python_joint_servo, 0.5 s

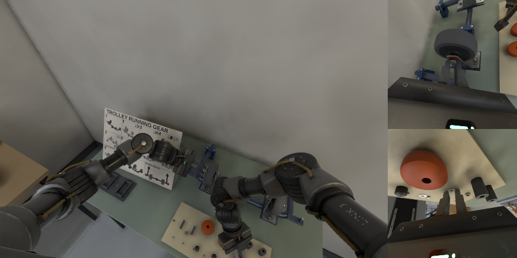R joints 60 -2 -127 78 -73 4 141, 256 -140 16, -47 -33 -82, 57 -82 0, 14. L joints 36 23 -48 80 -55 -9 170, 532 40 138, 15 -75 -64, -82 27 -50, 12. Torso joints 927. Base. Camera 129 12 817, 68 10 -73, 15 -99 0
right.servo_j([1.051, -0.028, -2.213, 1.363, -1.272, 0.078, 2.453])
right.gripper.move(0.014)
left.servo_j([0.632, 0.404, -0.845, 1.393, -0.966, -0.162, 2.960])
left.gripper.move(0.012)
torso.move(0.927)
base.move(0.000, 0.000, 0.000)

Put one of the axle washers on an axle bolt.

right.servo_j([1.051, -0.025, -2.213, 1.369, -1.270, 0.075, 2.455])
right.gripper.move(0.013)
left.servo_j([0.603, 0.377, -0.766, 1.397, -1.021, -0.207, 2.934])
left.gripper.move(0.000)
torso.move(0.926)
